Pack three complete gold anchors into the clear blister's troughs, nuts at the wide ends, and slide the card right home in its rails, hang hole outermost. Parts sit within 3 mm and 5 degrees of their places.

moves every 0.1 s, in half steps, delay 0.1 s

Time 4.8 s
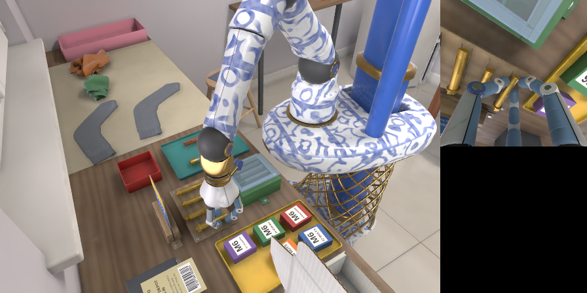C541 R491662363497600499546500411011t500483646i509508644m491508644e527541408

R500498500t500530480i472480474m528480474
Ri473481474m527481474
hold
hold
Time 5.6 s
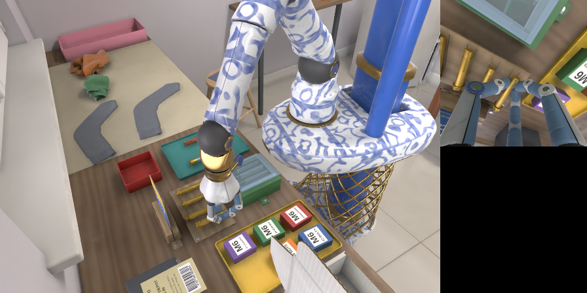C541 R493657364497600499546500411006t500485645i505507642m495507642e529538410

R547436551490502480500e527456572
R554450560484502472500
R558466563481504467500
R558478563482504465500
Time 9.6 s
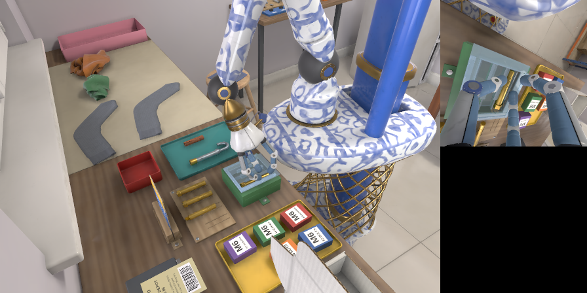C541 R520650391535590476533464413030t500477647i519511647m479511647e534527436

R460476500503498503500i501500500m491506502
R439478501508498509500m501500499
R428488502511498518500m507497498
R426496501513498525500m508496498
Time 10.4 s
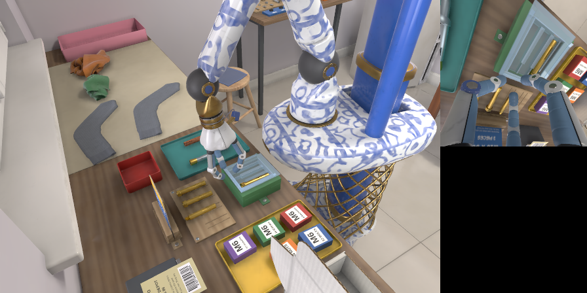C541 R495647391512599490543486411030t500477647i520511647m480512647e534528432

R430524503514498523500
R434530502508498515500
R449528502503498509500
R468520502
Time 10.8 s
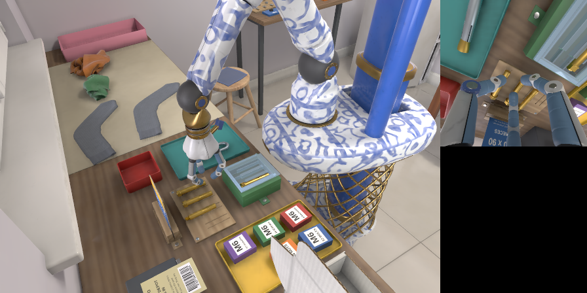C541 R480652392498600498546499411030t500477647i520511647m480512646e528532427

R483510501
hold
hold
hold
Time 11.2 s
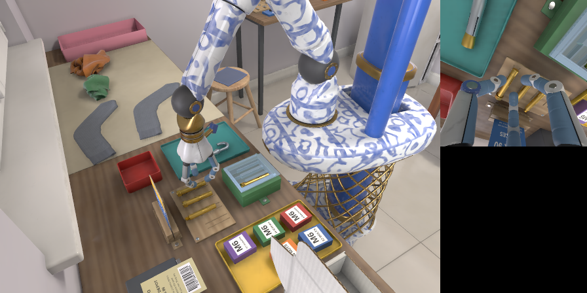C541 R476654392497600498546500411030t500477647i520511647m480512646e525534425

hold
R500510500
R500518500
R500524500
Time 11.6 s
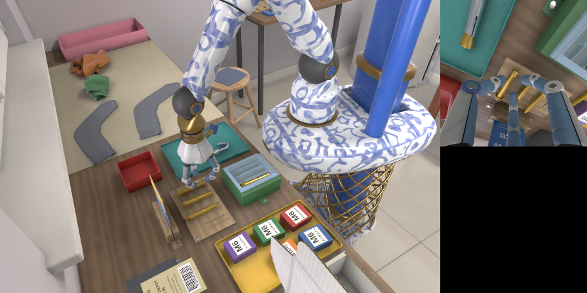C541 R476656392497600498546500411030t500477647i520511647m480512646e524535425

R502524501
R502522501
R500518500t500503500i497498500m502499500
R500510500t500508500i492496500m507496500
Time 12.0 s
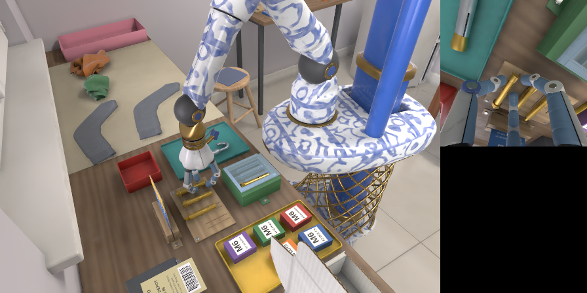C541 R476661392497600498546500411030t500477646i520511647m480512646e522536423

R500504500t500507500i494497500m506497500
Rt500508497i488493495m511493495
Rt500519489i476486483m524486484
Rt500529480i466480469m533480470
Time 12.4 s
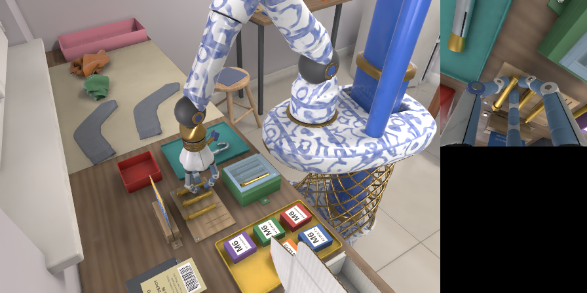C541 R476661392497600498546500411015t500483646i511508646m488508645e521537423

Rt500529480i471480471m528481473
Rt500530480m527481474
R500498500t500528481i474480474
hold
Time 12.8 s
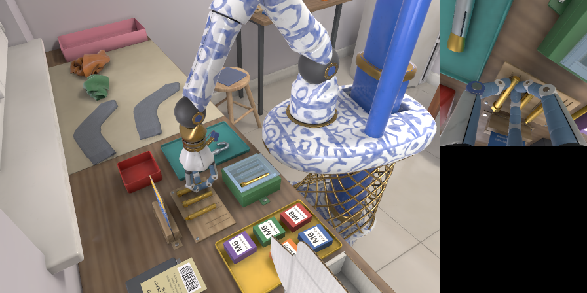C541 R476662392496600498546500411006t500486644i505508642m494508642e521537423

hold
R502484501
R508466502503500499500
R526446504e544470508
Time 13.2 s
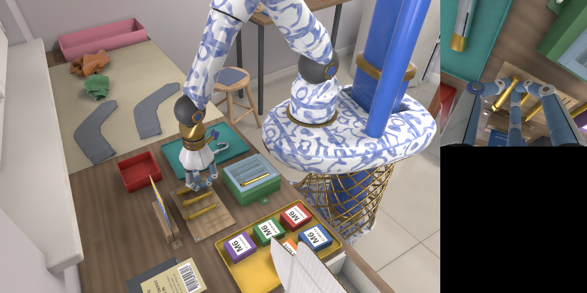C541 R477658392497600499546501411006t500486644i505508642m494508642e523535424

R544436506507500498500e560464511
R564438510516498495500
R578450512526498492500
R588464514533498490500
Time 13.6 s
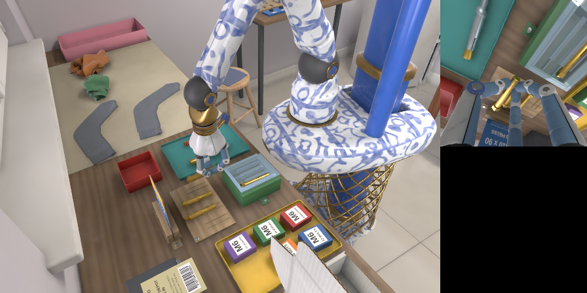C541 R488647394499600507546507412006t500486644i505508642m494508642e533529426

R592476515535496488500
R589488516533496490500
R585496517526498492500
R567502513516498495500
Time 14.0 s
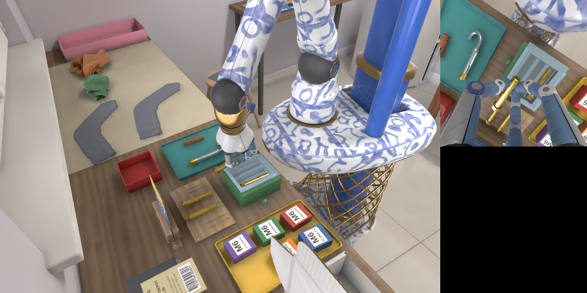C541 R507643398505595530549523416006t500486644i505508642m494508642e542527424

R545504510
R522504505
hold
R502500501
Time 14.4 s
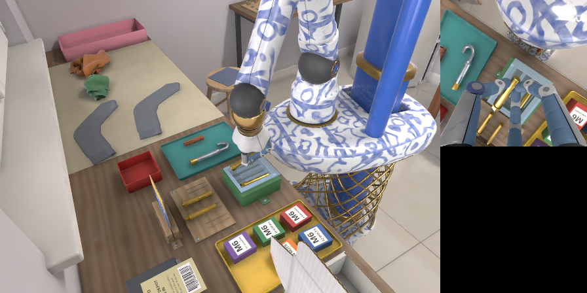C541 R515643400506594534550527418006t500486644i505508642m494508642e545526423

hold
hold
hold
R500506500
R500516500
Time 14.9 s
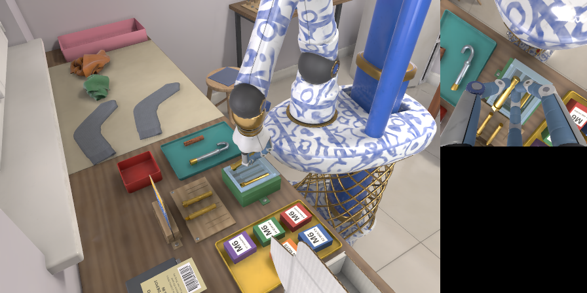C541 R515644400507594534550527418006t500486644i505508642m494508642e544526423

R499522502
R501524503
R501522503
R500520500
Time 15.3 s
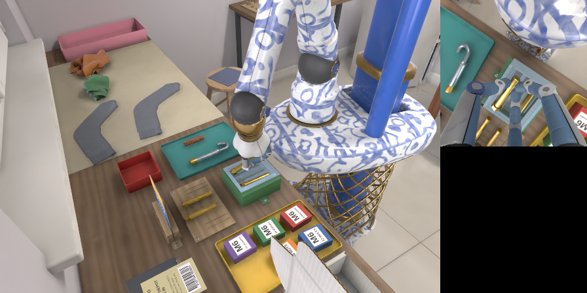C541 R515649401507594535550527418006t500486644i505508642m494508642e542528420

R500514500
R500508500t500528482i474481474m526481474
R500504500t500521489i481485484m519485484
Rt500506497i498495497m503495497
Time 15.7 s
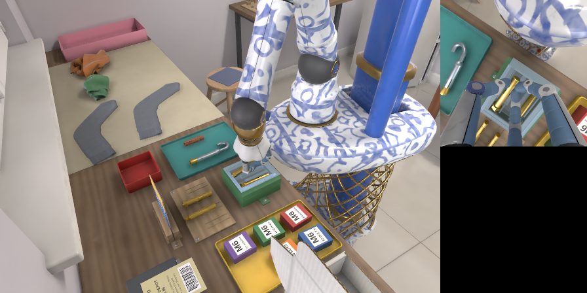C541 R515651401507594534550527418006t500486644i505508642m494508642e541529419

Rt500494502i511503504m490502504
Rt500493502i512504504m488503504
Rt500493502i512503504m488503504
Rt500496501i507501502m493502502
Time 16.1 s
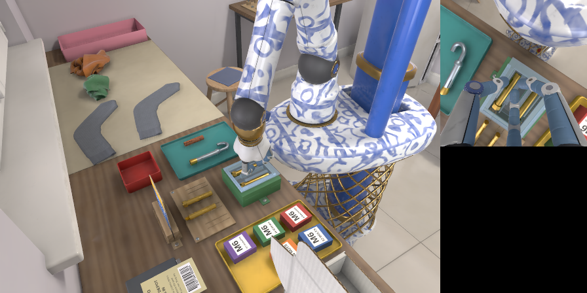C541 R515651401507594534550527418019t500481646i514511645m486510646e541529419

R499498502t500496501m497500501
hold
Rt500496501
Rt500496502
hold
Rt500495502
R499498502t500493502i502501500m499501500
R494488498t500492502
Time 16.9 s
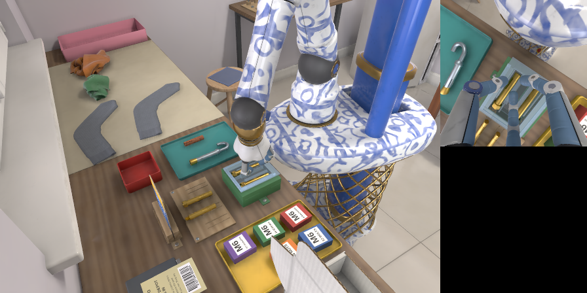C541 R515651400507594534550527418026t500480646i518511647m481510647e541529419

R485476493t500492502i501501500
R462474481495500503500t500498500
R440478470486500504500t500503499
R431488467477502505500
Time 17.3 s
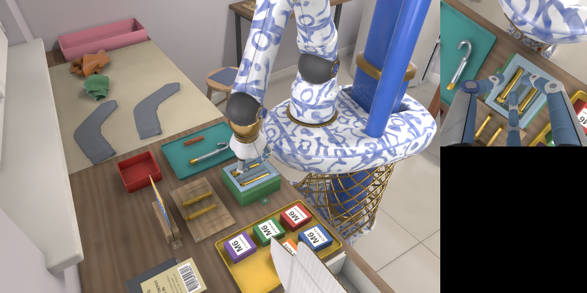C541 R511647399506594533550526417032t500473648i520512647m480511647e541528421

R429500467470504509500
R429510465467504510500
R431516465467504510500
R431524465474504508500t500501500
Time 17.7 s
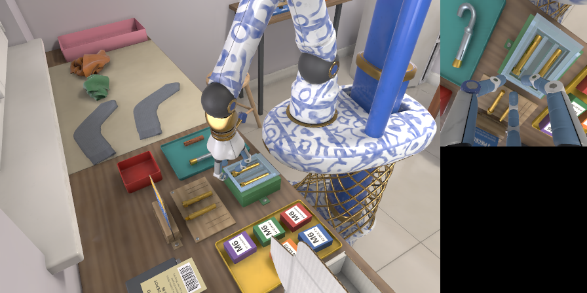C541 R496647391502599514547511413030t500476647i520512647m480511647e537529423

R436530469481502507500
R451530476488502505500
R469524484
R486514491
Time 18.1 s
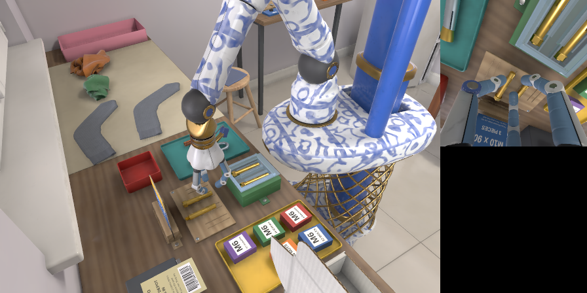C541 R482653383497600499545500411030t500477647i520512647m480511647e527534421

hold
hold
hold
hold
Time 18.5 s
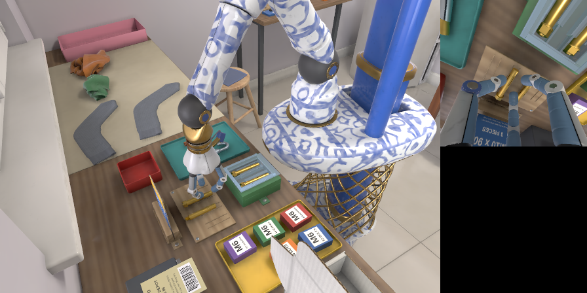C541 R481654382497600499545500411030t500477647i520512647m480511647e526535421

R500508500
R500518500
R500524500
R501526503
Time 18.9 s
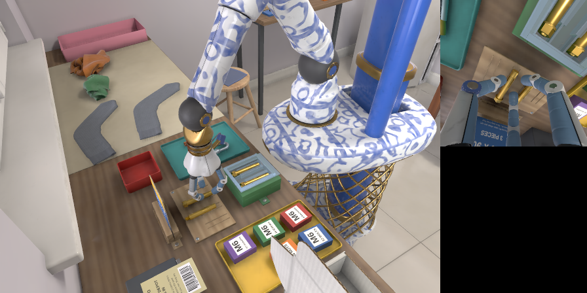C541 R481657382497600499545500411030t500477647i520512647m480511647e526535420

R501522503e496508486
R500516500t500504500i498498500m503498500
R502510501t500509500i493496500m508495500
R500506500t500505499i496498499m503498499
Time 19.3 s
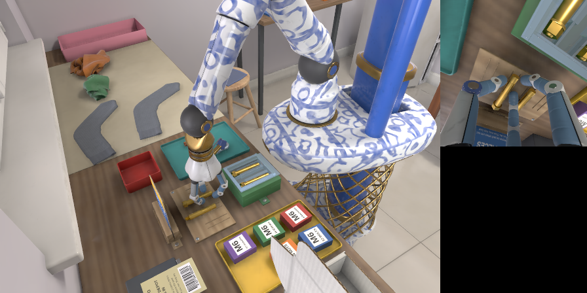C541 R481661383497600499545500411024t500481647i518510647m483510647e524537417

Rt500509496i488493495m512493494
Rt500520488i476486483m525485482
Rt500530480i466480471m535479470
R499498502t500530480i472481473m529480472
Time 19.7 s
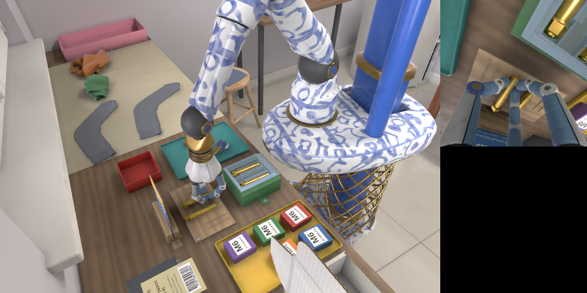C541 R481662382497600499545500411007t500484645i506507642m494507642e524538417

Ri474481475
Rm526480474
hold
hold
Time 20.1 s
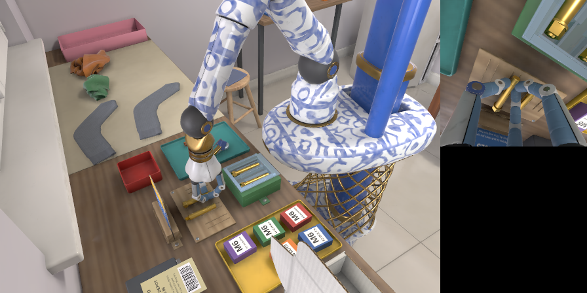C541 R481661383497600499545500411006t500486645i505508642m495508642e524538417

R502484501
R508466502
R525448508
R542436513501500496500
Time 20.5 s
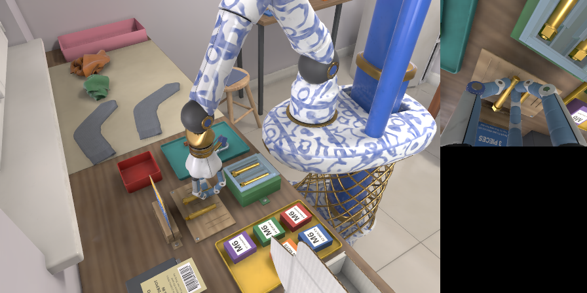C541 R483657383497600499545500411006t500486645i505508642m495508642e526536419

R560440522501500490500
R574452526501500484500
R583464531502500480500
R586476532504500480500
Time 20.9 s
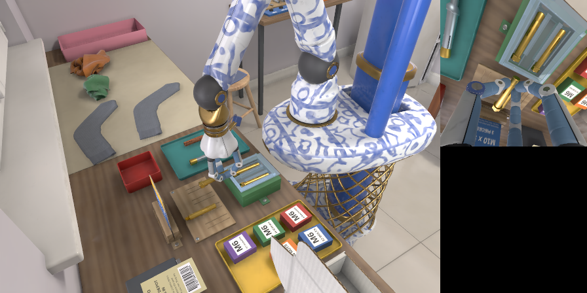C541 R499645389507600500545497411006t500486645i505508642m495508642e539527428

R586488532504500482500
R581496528503500484500
R562502522502500488500
R539506515
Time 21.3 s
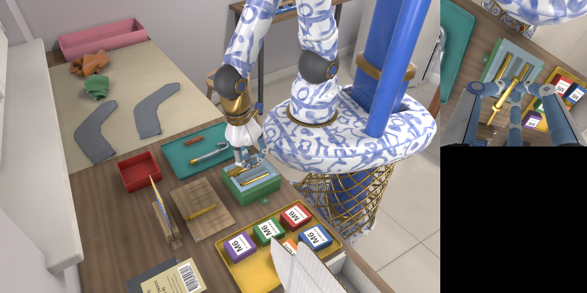C541 R516643395517599502544494411006t500486645i505508642m495508642e546523433

R520504509
hold
hold
hold
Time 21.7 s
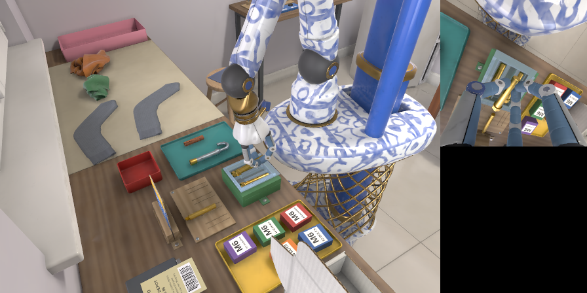C541 R518644396518598502544494411006t500486645i505508642m495508642e547523434

hold
R500506500
R500516500
R501522503
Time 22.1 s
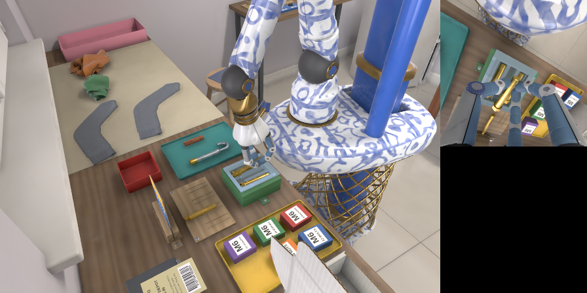C541 R518645396518598502544494411006t500486645i505508642m495508642e546523433

R501526503
R499524502
R500520500
R500514500
